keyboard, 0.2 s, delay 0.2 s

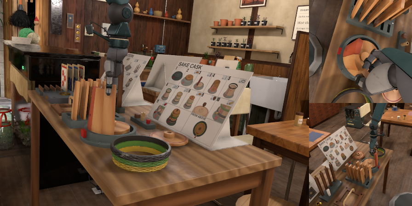R -123 150 830, 4 80 -60, -6 60 80, 6, tips 20 57 117, 23 77 100, 4 79 105. Base. Camera 323, 2 20 98, 100 -9 0

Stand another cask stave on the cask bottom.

> a1 f1 s1 x6
